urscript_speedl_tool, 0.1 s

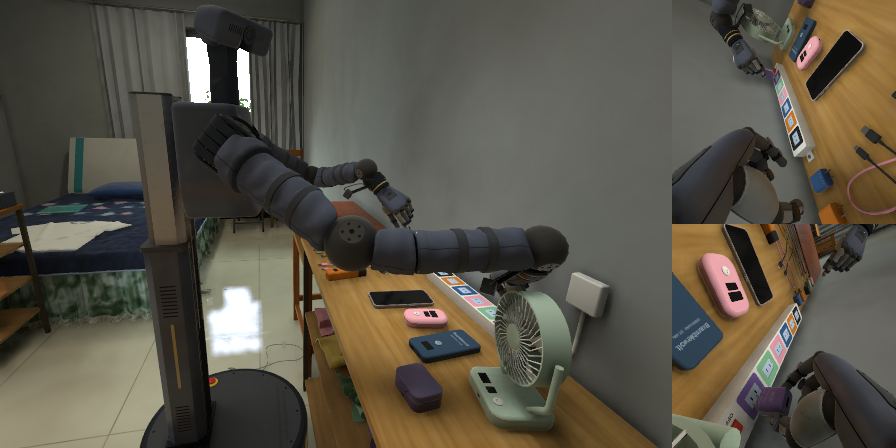R 397 355 635, 48 87 12, -25 0 97, 13, tips 15 31 123, 15 73 124, 7 45 62, -10 43 56, -22 42 51. L 223 305 1036, 46 86 20, -41 0 91, 27, tips 15 -17 125, 15 -76 125, 7 -43 74, -10 -40 66, -22 -39 59. Base. Camera 442, 1 28 96, 100 -3 0

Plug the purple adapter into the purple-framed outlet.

speedl(in_tool([0.020, 0.019, 0.028, 0.05, -0.10, 0.05]), a=5) # right
rq_move(254) # right
set_thumb([0.000, 0.000, 0.000]) # right
set_index([0.000, 0.000, 0.000]) # right
set_middle([0.000, 0.000, 0.000]) # right
set_ring([0.000, 0.000, 0.000]) # right
set_little([0.000, 0.000, 0.000]) # right
speedl(in_tool([0.000, 0.000, 0.000, 0.00, 0.00, 0.00]), a=5) # left
rq_move(182) # left
set_thumb([0.000, 0.000, 0.000]) # left
set_index([0.000, 0.000, 0.000]) # left
set_middle([0.000, 0.000, 0.000]) # left
set_ring([0.000, 0.000, 0.000]) # left
set_little([0.000, 0.000, 0.000]) # left
set_base([0.000, 0.000, 0.00])
